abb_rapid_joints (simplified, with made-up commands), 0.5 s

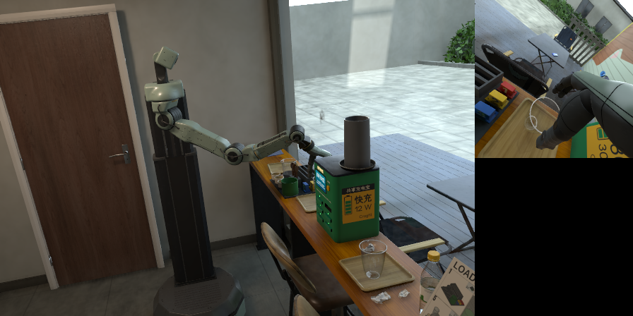R joints -61 55 59 17 -81 -27, 389 720 157, 0 0 -100, 0 100 0, 106, tips 19 -7 148, 31 119 150, 8 118 150, -14 48 79. Torso joints 672. Base. Camera 2159 26 881, -94 14 -31, 18 98 -11
MoveAbsJ [-61.1,54.8,58.9,17.4,-80.9,-26.7], v10, fine, tool0;
g_MoveTo 106.2;
Set_thumb [19.2,-6.7,148.2];
Set_index [31.2,118.7,149.8];
Set_middle [8.5,118.5,149.9];
Set_ring [-13.6,48.4,79.4];
Set_torso [671.6];
Set_base [0.0,0.0,0.0];

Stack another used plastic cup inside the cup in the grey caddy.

MoveAbsJ [-61.3,54.1,57.9,17.1,-79.2,-27.2], v40, fine, tool0;
g_MoveTo 105.8;
Set_thumb [19.2,-6.7,148.3];
Set_middle [8.4,118.7,149.9];
Set_ring [-13.7,48.4,79.5];
